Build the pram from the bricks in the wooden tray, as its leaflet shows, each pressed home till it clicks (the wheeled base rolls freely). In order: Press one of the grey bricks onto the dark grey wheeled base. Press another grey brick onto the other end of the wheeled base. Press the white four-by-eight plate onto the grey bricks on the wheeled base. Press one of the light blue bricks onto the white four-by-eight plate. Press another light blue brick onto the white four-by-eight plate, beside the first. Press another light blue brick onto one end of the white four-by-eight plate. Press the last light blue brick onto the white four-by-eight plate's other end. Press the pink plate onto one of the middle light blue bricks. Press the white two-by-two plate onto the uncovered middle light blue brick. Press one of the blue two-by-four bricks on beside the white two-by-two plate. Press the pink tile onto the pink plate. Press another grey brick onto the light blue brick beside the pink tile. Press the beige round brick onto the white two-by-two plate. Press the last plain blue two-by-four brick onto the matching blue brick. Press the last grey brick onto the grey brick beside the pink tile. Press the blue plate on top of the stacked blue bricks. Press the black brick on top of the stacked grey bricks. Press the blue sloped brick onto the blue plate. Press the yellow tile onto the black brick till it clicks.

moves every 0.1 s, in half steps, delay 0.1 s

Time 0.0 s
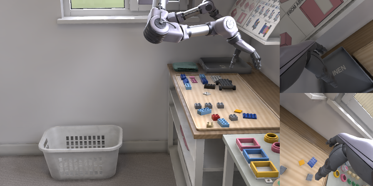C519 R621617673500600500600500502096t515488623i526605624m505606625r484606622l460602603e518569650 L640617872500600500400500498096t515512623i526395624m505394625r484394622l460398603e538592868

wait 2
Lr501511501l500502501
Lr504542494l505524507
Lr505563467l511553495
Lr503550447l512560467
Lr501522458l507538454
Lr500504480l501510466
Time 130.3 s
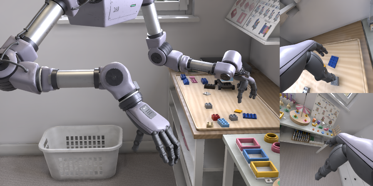C519 R508617471500600500588500453096t515488623i526605624m505606625r484606622l460602603e406569502 L622651658501600500422500437076t515498624i525408625m505407625r489460566l473462559e523599666

L469508482499464502500
L467508481499462502500
L468508484502462501500
L469510482502464501500
L469510482500464500500
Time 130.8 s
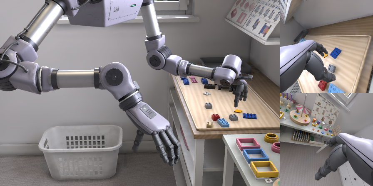C519 R508617471500600500588500453096t515488623i526605624m505606625r484606622l460602603e406569502 L613653653501600500449500414076t515498624i525408625m505407625r489460566l473462559e521601656

L467510481499462502500
L469512482499462502500
L469514482500462500500
L466516483502464501500
L467518481501464503500
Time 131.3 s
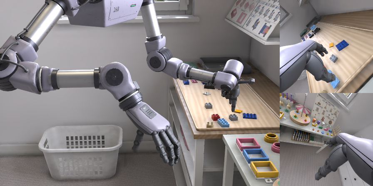C519 R508617471500600500588500453096t515488623i526605624m505606625r484606622l460602603e406569502 L605657649501600500481500402076t515498624i525408625m505407625r489460566l473462559e521601648

L469522482499462502500
L471526483499464502500
L475530487500472500500
L483532489500480500500
L489522495
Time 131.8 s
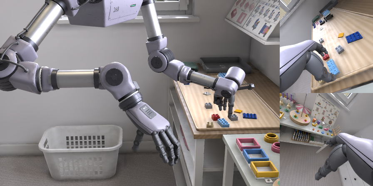C519 R508617471500600500588500453096t515488623i526605624m505606625r484606622l460602603e406569502 L596663644500600500513500401076t515498624i525408625m505407625r489460566l473462559e523600642

hold
hold
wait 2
L501500503
hold
L501500503
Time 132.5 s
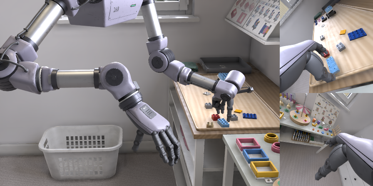C519 R508617471500600500588500453096t515488623i526605624m505606625r484606622l460602603e406569502 L595666644500600500518500402076t515498624i525408625m505407625r489460566l473462559e523600641

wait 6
Lt500501500i500499500m500501500
Lt500504501i500496501m500512499
Lt500508500i501492500m500537481
Lt500511499i501490499m500544462
Lt500510499i501492499m500532458
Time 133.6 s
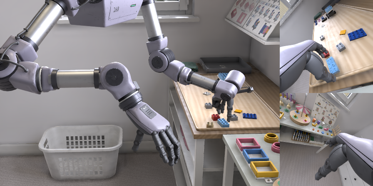C519 R508617471500600500588500453096t515488623i526605624m505606625r484606622l460602603e406569502 L595666644500600500518500402074t515503625i525403626m505424621r489460566l473462559e523600641

hold
hold
Lm500501494
Lm500500495
L500498500500508500500t500492501i500503501m500500496
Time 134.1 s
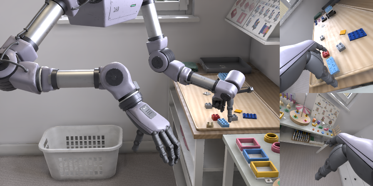C519 R508617471500600500588500453096t515488623i526605624m505606625r484606622l460602603e406569502 L595666644500600500518500402072t515512623i526395625m505456578r489460566l473462559e523600641

L499494502500522500500t500489501i499507501
L499492502500534500500t500489501i499510501
L499494502500536500500t500490500i499510500
L499496502500538500500t500490500i499509499
L501498503500538500500t500489500i499510500
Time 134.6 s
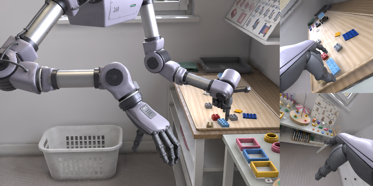C519 R508617471500600500588500453096t515488623i526605624m505606625r484606622l460602603e406569502 L595664644500600500496500400053t515500624i525406626m505456574r489460566l473462559e518601643

L501498503500538500500t500489500i499510500
L499498502501538498500t500495500i499510500
L499500502499538497500t500496500i500505500
L499500502498536499500i500505500
L501498503500536500500
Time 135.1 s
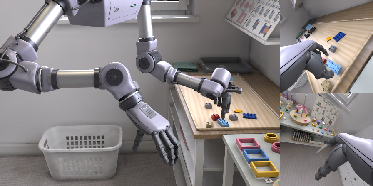C519 R508617471500600500588500453096t515488623i526605624m505606625r484606622l460602603e406569502 L595664644500600500461500408034t515487624i523421626m505456574r489460566l473462559e509602647

L499500502500538500500t500498500
L499500502500538500500t500497500i500504500
L498500504498536499500t500490499i499511498m500500497r500500498l500500498
L499500502498538499500t500499500i500499500m500501500r500501500l500500501
L499502502500538500500m500500501r500500501l500500501
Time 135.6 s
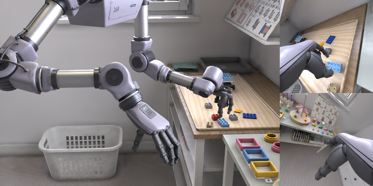C519 R508617471500600500588500453096t515488623i526605624m505606625r484606622l460602603e406569502 L595664645500600500432500427025t515482624i523428625m505456574r489460566l473462559e502603654

L501502503500538500500r500500501
L499502502498538499500i500498500
L499502502498538499500
L499504502499536497500
L499504502501526498500
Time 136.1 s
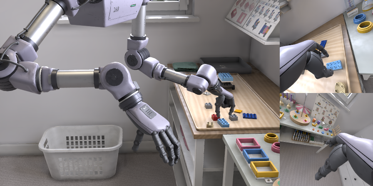C519 R508617471500600500588500453096t515488623i526605624m505606625r484606622l460602603e406569502 L595664645500600500410500456028t515483624i523424626m505456574r489460566l473462560e497602662

L499504502500512500500
hold
hold
hold
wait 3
L500514500
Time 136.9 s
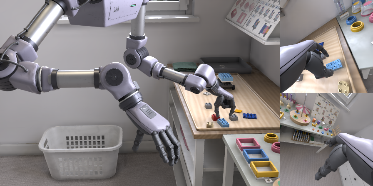C519 R508617471500600500588500453096t515488623i526605624m505606625r484606622l460602603e406569502 L595665646500600500406500467028t515483624i523424625m505456574r489460566l473462560e496601665

L498528499
L498536499
L501538498
L501532498
L500522500
